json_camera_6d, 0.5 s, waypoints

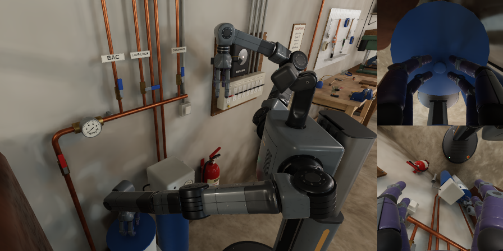R 163 -186 1047, 0 88 47, -6 46 -88, 151, tips 22 -87 176, 22 87 176, -22 87 176, -22 -87 176. L -304 540 1085, 0 88 47, 6 -46 88, 36, tips 22 27 176, 22 -27 176, -22 -28 176, -22 28 176. Camera 1722, 0 -88 -47
{"right": {"position": [0.163, -0.186, 1.047], "rotation": [0.998, 0.030, -0.055, -0.063, 0.465, -0.883], "gripper": 0.151, "thumb": [0.022, -0.087, 0.176], "index": [0.022, 0.087, 0.176], "middle": [-0.022, 0.087, 0.176], "ring": [-0.022, -0.087, 0.176]}, "left": {"position": [-0.304, 0.540, 1.085], "rotation": [-0.998, -0.031, 0.056, 0.064, -0.465, 0.883], "gripper": 0.036, "thumb": [0.022, 0.027, 0.176], "index": [0.022, -0.027, 0.176], "middle": [-0.022, -0.028, 0.176], "ring": [-0.022, 0.028, 0.176]}}

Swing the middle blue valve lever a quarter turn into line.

{"right": {"position": [0.163, -0.186, 1.047], "rotation": [0.998, 0.030, -0.055, -0.063, 0.465, -0.883], "gripper": 0.151, "thumb": [0.022, -0.087, 0.176], "index": [0.022, 0.087, 0.176], "middle": [-0.022, 0.087, 0.176], "ring": [-0.022, -0.087, 0.176]}, "left": {"position": [-0.295, 0.413, 1.032], "rotation": [-0.985, -0.146, 0.091, 0.145, -0.425, 0.893], "gripper": 0.044, "thumb": [0.022, 0.032, 0.176], "index": [0.022, -0.031, 0.176], "middle": [-0.022, -0.032, 0.176], "ring": [-0.022, 0.031, 0.176]}}
